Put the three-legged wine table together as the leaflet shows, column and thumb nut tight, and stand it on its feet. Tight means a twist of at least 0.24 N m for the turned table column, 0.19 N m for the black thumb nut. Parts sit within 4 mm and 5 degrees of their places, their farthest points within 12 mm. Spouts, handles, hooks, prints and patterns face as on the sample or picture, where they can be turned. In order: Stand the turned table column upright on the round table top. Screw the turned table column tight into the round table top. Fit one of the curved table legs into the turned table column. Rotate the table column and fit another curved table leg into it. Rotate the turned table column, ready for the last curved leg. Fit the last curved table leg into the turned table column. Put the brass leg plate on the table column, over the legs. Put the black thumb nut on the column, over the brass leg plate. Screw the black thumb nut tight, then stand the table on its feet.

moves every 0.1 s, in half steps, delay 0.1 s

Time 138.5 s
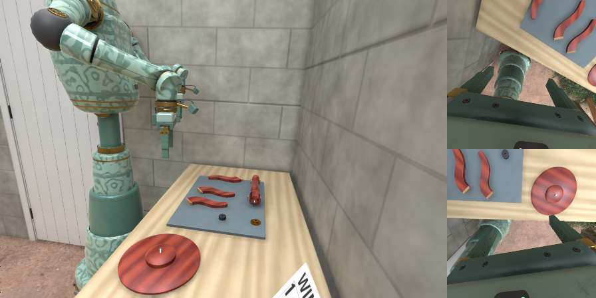C516 R457557430499600500511501401110e396473405 L447547534499600500511500401110e406504592

hold
B501498497
B502494489
B504489479
L500500496 B506483468
R500502496 B508477457
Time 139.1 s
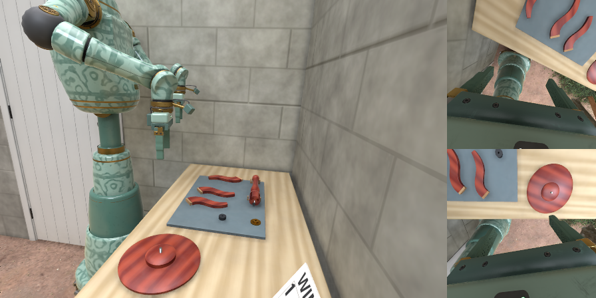C516 R453557421499600500506500400110e390473400 L449547526499600500505500400110e411504585

B509471447
B510467439
B511463433
B511460427
B512458423
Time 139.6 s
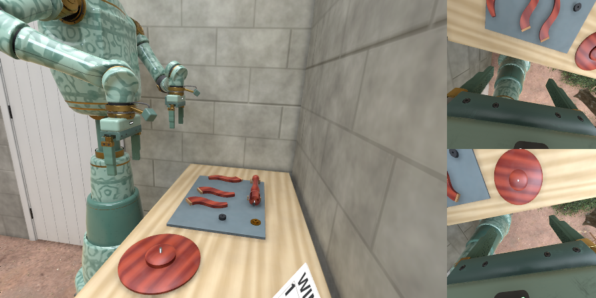C516 R432557385499600501483500401110e366473379 L451547488499600500482500402110e428504555

B512456420
B513455418
B513456418
B513457421
B512459424
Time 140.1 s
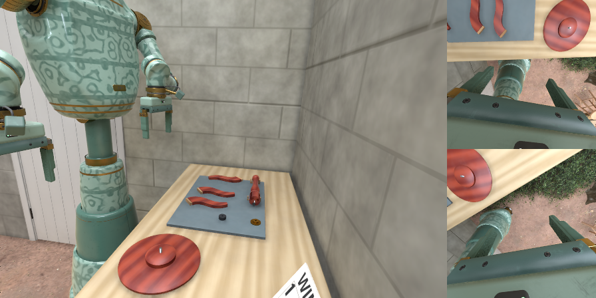C516 R393557347499600501455501411110e328473361 L441547440499600501454500411110e439504511

B511461429
B510465435
B509469443
B508474452
B507479462
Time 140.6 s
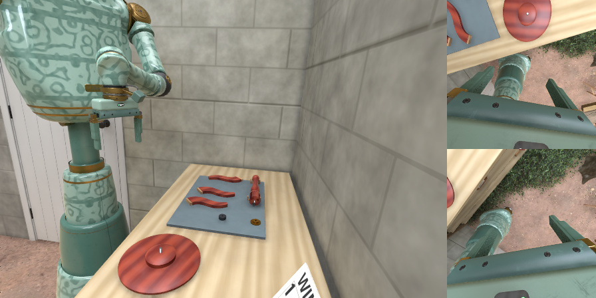C516 R359557328500600501437501422110e301473356 L426547409500600501437500423110e439504481

B506485472
B504491482
hold
hold
hold
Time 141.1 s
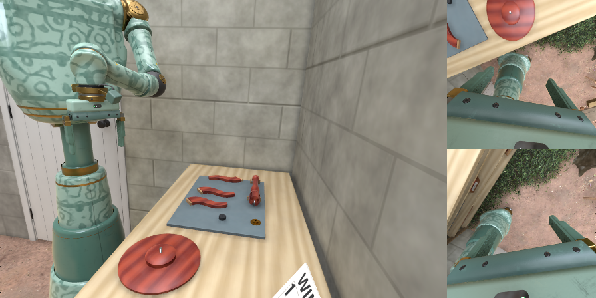C516 R346557324500600501432501427110e288473355 L419547399500600501431500428110e437504467

hold
hold
R498500499500498500500 L500500500500500500460
R501498503500492500500 L510500506
R503494506498482499500 L526500515
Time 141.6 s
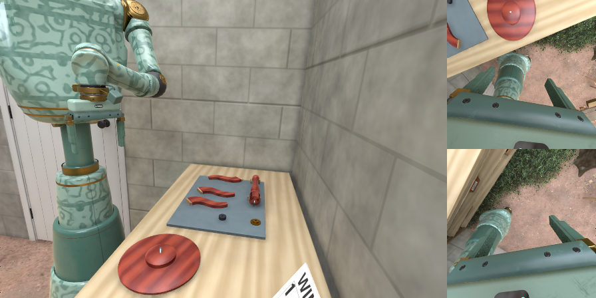C516 R347557324500600501433501425110e288473355 L420547400500600501431500428074e438504468

R515490515497464496500 L552504529
R525486525497444496500 L578508546500502500500
R537484537496430495500 L601510561501506498500
R543484542494424494500 L615508569502510497500
R545484546494420494500 L619508574506518494500
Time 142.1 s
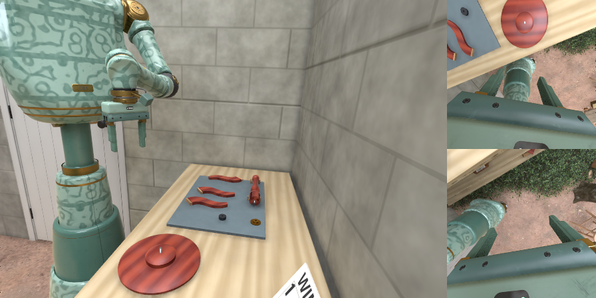C516 R353554330504600499472500404110e288472355 L438549410500600501429501430070e446505478

R545484543493420496500 L616506574508526491500e545486567
R543484542491420495500 L615502576509532489500e542484565
R543484542491420495500 L616498579511536488500e541478562
R544484545490420497500 L616494579513538489500e540472559
R545482543489422496500 L615490581515538490500e537470557
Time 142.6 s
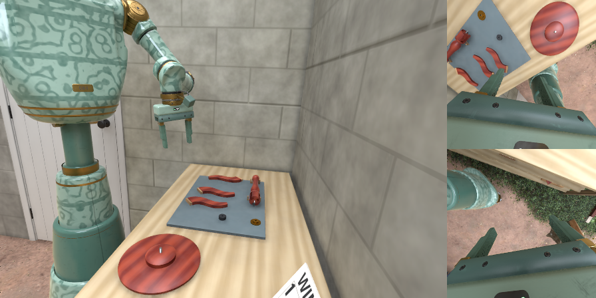C516 R364550341510599497544493410110e290475355 L469550430510599507413512452070e459500497

R545484543488422498500 L613488584516538493500
R543484542486422497500 L609484584516536495500
R543484542486422497500 L608478586518534496500
R543484542485422498500 L605474586519534499500
R543484542484422500500 L601470589519530504500
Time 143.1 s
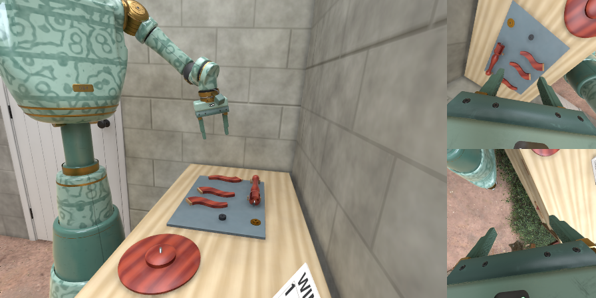C516 R377545354517598494594482470110e296480355 L501545455518597518403520488070e470489514

R545484543482422499500 L598470591519528506500
R543484542482422499500 L594466594517524510500
R543484542479422500500 L590462596516520512500
R542484544479422500500 L588462597515516513500
R542484544479422500500 L585466598513514514500
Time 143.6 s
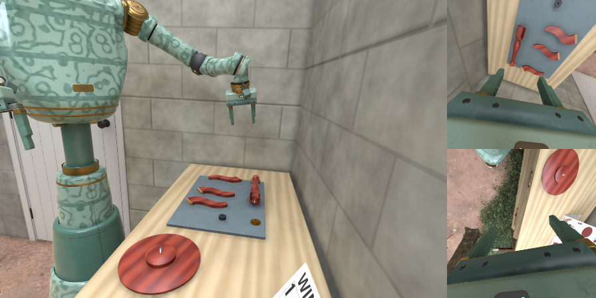C516 R387541364523597491592482536110e303483354 L524537477514595528401512509070e474481520

R543484542477424501500 L580476595509510512500
R544484541476424502500e545520502 L572486588507504508500
R543484542476424502500e545520505 L552496566
R543484542476424502500 L534502542503502499500
R542484544474424501500 L517502519
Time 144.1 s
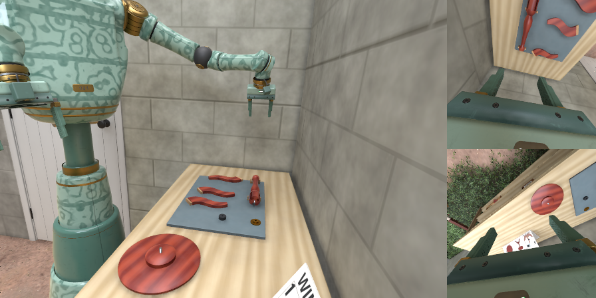C516 R399537375529595489545497589110e314488355 L542532499507594533401502515070e478474520

R540484543473424503500
R541482541471426502500
R543482542470426504500
R545482543470426504500
R545484543470428504500
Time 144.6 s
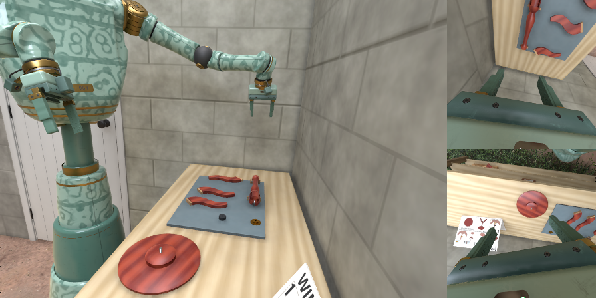C516 R410533386535593486478523595110e328489355 L543533500508594533401503516070e478473520

R541484541470432504500e557500509
R538484539472438505500
R531486531480454503500
R521492521487472502500
R509496509495486502500
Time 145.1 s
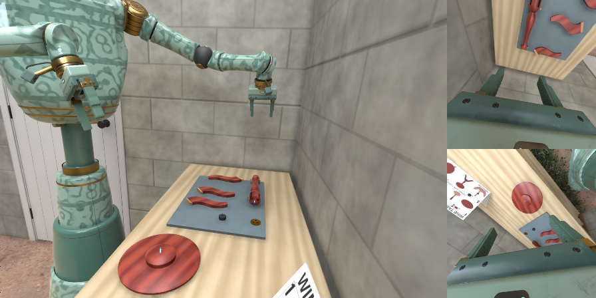C516 R420529396540590485433540563110e343488356 L543533500508594533401503516070e478474520

hold
hold
R499498502
hold
R500500500 L499502502
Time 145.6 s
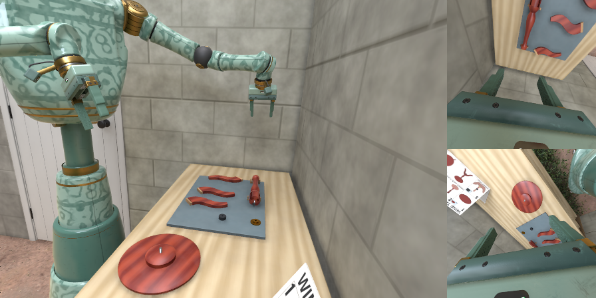C516 R421529397540590485431540560110e345488357 L543533500508594533401503516070e478474520

R500508500e502502497 L500508500e498514499
R498516499e505504491 L500516500e497524496
R498524499e506508490 L498524499e498530499
R500532500e508516491 L500530500e500534500
R500540500e508524491 L499540502e500542500
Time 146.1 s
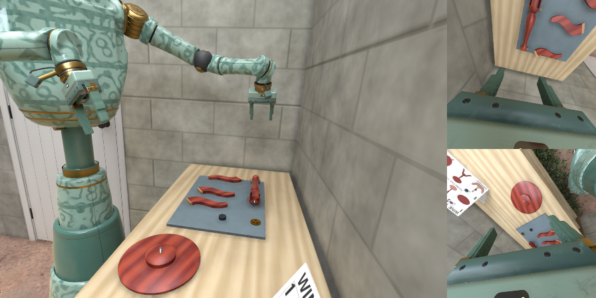C516 R421533397540590485431540560110e346489355 L543537500508594533401503516070e478478520

R499548502e507530492 L499548502e498546499
R499550502e506532494 L500552500e499546497
R499548502e506534494 L500548500e499546497
R500544500e506534494 L500542500e500544500
R500540500e506534494 L498540499e502544501
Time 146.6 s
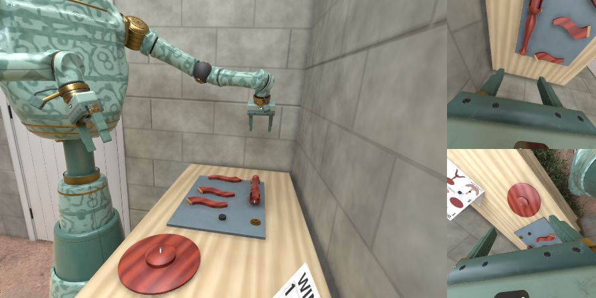C516 R421547397540590485431540560110e348498353 L543551500508594533401503516070e478492519

R500540500e504536493 L497542501e501544503
R498542499e503536495 L499542502e500544500
R498540499e505534496 L500540500e500542500
R499538502e506534494 L500538500e502542501
R499542502e506536494 L500542500e501544503
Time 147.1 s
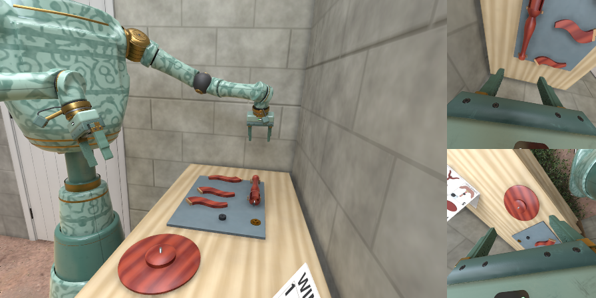C516 R421557397540590485431540560110e349506352 L543561500508594533401503516070e478501519

R499542502e506538494 L499542502e501544503
R500542500e505538496 L499544502e502544501
R500542500e505536496 L500540500e502542501
R500540500e506536494 L498540499e502542501
R499538502e506536494 L498538499e503540504
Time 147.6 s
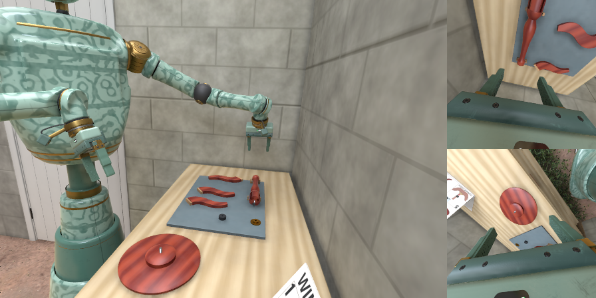C516 R421569397540590485431540560110e350518351 L543573500508594533401503516070e478515520

R499538502e506536494 L500538500e503540504
R500538500e507534492 L500536500e503540502
R498540499e506536494 L500540500e502542501
R498540499e506536494 L499540502e503542502
R500540500e508536493 L499540502e503542504
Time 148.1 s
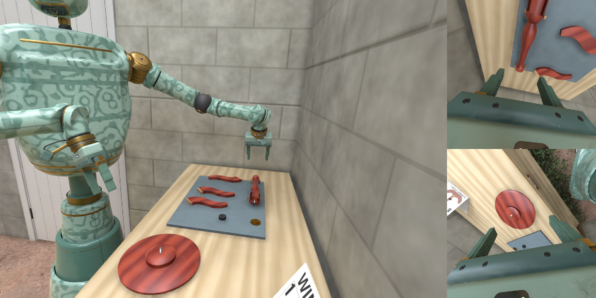C516 R421579397540591485431540560110e352525350 L543583500508594533401503516070e478523521

R500540500e508536493 L499540502e503542504
R499540502e508536493 L500540500e503540502
R500538500e508536493 L498538499e504540505
R500540500e508538493 L498540499e504542505
R497542501e509538491 L499542502e503542504
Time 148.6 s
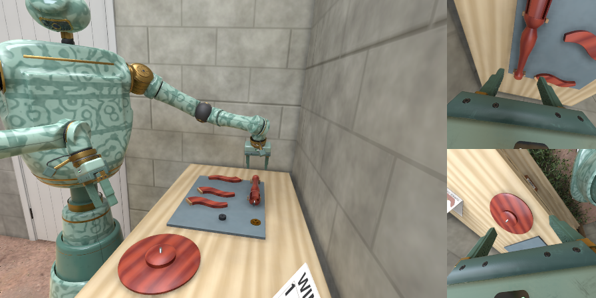C516 R421589397540590485431541560110e354535348 L543593500508594533401503516070e479534522

R499540502e511536492 L500540500e504540505
R500538500e512534491 L500538500e504538505
R500536500e513530489 L500534500e506538506
R500530500e516528488 L500528500e507536508
R500520500e515516490 L500520500e505526507
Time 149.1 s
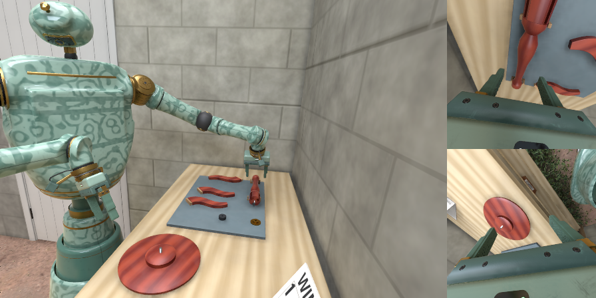C516 R421601397540590485431540560110e358546345 L543604500509594533401503516070e480547524

R500510500e510502494 L499510502
Re505494498
hold
hold
hold
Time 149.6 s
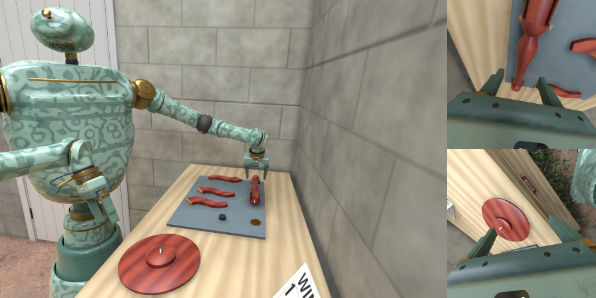C516 R421602397540590485431541560110e359545344 L543606500509594533401503516070e481548524

hold
R497500501 L500512504
L501526510
L503542515498500499500
L503554520
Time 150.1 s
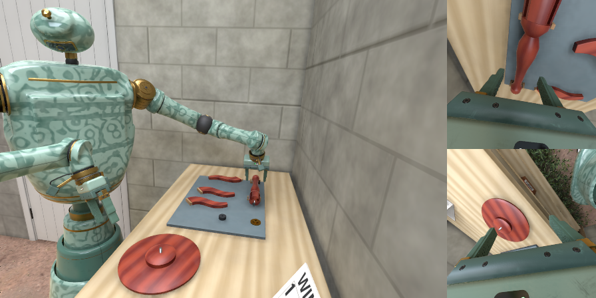C516 R421602397540590485431540560110e359546344 L544611502508594533401503516070e480550524

L502556522
L503550520
L502538513
L501524507
L500510504
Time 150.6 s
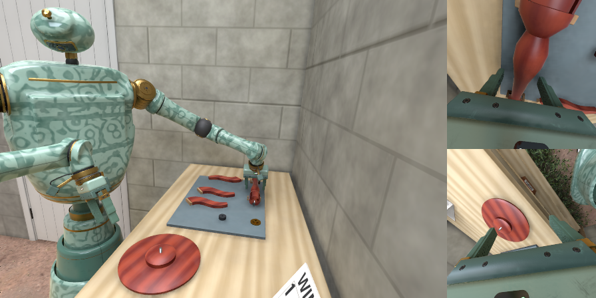C516 R421602397540591485431540560110e359546344 L544622506508594533401503516070e479553523

hold
hold
L499500502500500500460
L499500502500500500460
L500500500500500500460
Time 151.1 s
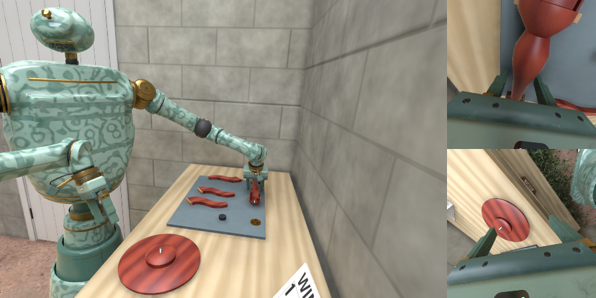C516 R421602397540591485431540560110e359546344 L544623506509594533401504516030e479553523

L500500500500500500470
hold
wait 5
L498490499
L498474499
L493452492
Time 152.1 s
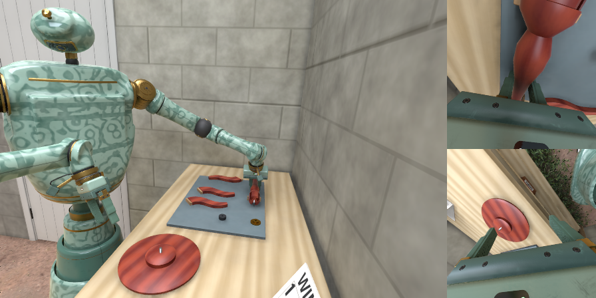C516 R421602397540591485431540560110e359546344 L544622506509594533401503516028e479553523

L485430478498500499500
L470422456492502498500
L453428432486508497500
L439444413478514494500
L430458399469520494500
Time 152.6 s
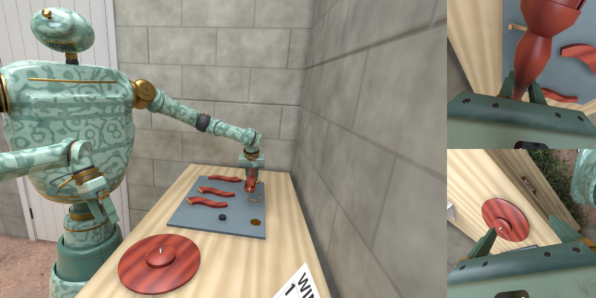C516 R421602397540591485431540560110e359546344 L537605495513596526402508520028e478548530

L426468390461524496500
L422476385457526499500
L420478384455526502500
L417480382452526508500
L415480381451524514500
